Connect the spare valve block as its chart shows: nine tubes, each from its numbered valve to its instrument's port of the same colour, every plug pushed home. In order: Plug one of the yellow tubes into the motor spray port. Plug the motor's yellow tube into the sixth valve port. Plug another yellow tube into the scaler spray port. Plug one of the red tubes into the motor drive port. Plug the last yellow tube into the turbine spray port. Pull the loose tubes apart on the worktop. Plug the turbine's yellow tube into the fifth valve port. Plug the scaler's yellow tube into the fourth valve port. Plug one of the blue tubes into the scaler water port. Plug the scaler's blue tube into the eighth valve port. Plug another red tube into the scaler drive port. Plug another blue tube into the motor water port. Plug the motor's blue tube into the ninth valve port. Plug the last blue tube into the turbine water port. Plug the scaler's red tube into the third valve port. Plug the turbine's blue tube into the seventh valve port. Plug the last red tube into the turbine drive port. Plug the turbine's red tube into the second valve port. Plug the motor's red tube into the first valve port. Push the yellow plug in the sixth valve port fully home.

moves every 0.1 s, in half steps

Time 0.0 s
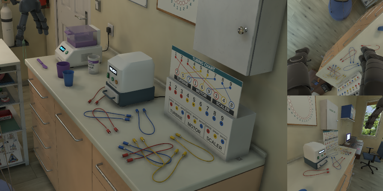C525 R386631667500600500534500594152t500408677i515590678m485590678e312541586

R499498504
R499502504
R497516505e499522496
R497532503e499540496
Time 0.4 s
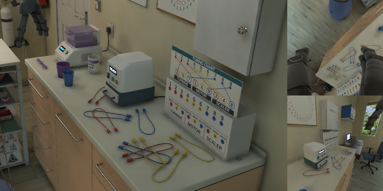C525 R386635667500600500534500594152t500408677i515590678m485590678e312543586

R499544502e501550496
R499550502e504552493
R499548504e503548495
R499540504e501544496
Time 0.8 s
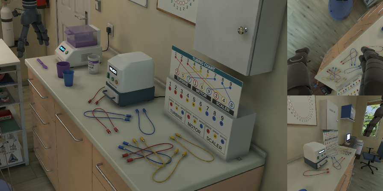C525 R386645667500600500534500594152t500408677i515590678m485590678e312553586

R497532505e499542496
R497528503e495540497
R499516502e494530500
hold
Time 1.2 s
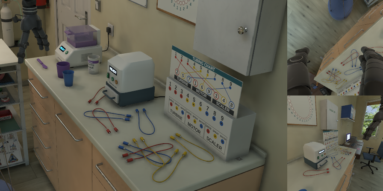C525 R386651667500600500534500594152t500408677i515590678m485590678e312560586

R499498504
hold
hold
hold
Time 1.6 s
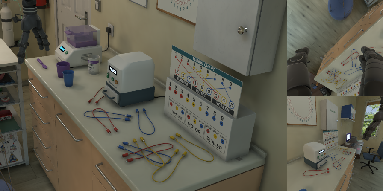C525 R386651667500600500534500594152t500408677i515590678m485590678e312560586

B501499502
B506494507
B512488514
B518482522
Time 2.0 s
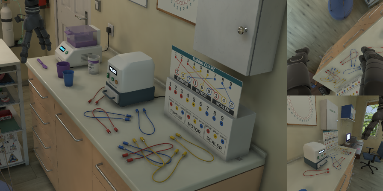C525 R390650667500600500531500595152t500408677i515590678m485590678e317560584

B524476530
B531470537
B536465543
B539462548
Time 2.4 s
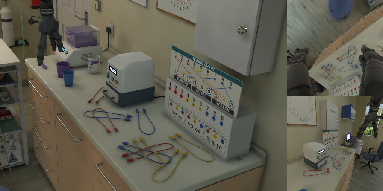C525 R407651665500600500520500598152t500408677i515590678m485590678e341561575

B544459553
B547456555
B550453559
B550453560
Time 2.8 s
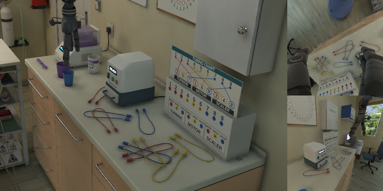C525 R430651668500600500503500600152t500408677i515590678m485590678e380560568

B550453560
B551453560
B548456557
B546457555
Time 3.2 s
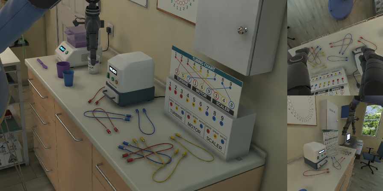C525 R454651675500600500485500599152t500408677i515590678m485590678e423560568

B543459551
B539463546
B533468540
B528472534
